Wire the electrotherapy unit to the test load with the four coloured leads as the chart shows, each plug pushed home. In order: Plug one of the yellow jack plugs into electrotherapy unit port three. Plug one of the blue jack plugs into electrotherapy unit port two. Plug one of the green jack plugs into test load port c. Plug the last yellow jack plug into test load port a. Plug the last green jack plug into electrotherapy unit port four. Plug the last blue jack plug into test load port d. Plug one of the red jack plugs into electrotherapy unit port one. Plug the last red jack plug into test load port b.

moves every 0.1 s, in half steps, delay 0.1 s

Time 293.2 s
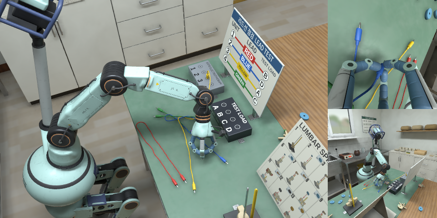C548 R507824472494586449409474467008t500488631i510506640m491510633e430740505

hold
hold
hold
hold
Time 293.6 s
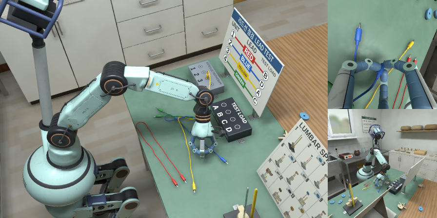C548 R507824472494586449409474467008t500488631i509506640m491510633e430740505

hold
hold
hold
hold
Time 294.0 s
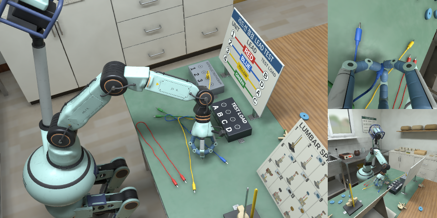C548 R507824472494586449409474467008t500488631i509506640m491510633e430740505

hold
hold
hold
hold
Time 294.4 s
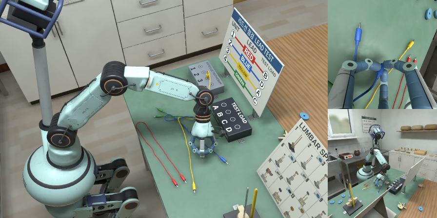C548 R507824472494586449409474467008t500488631i509506640m491510632e430740505

hold
hold
hold
hold
